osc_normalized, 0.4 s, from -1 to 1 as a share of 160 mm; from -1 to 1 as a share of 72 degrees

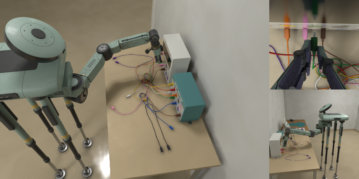R 830 331 121, 24 0 -97, 1 -100 0, 12. Base. Camera 474 -804 1175, 9 63 -77, 99 -14 0

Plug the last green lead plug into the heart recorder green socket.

[0.098, 0.001, -0.004, 0.000, 0.000, 0.000, 1.00, 0.000, 0.000, 0.000]
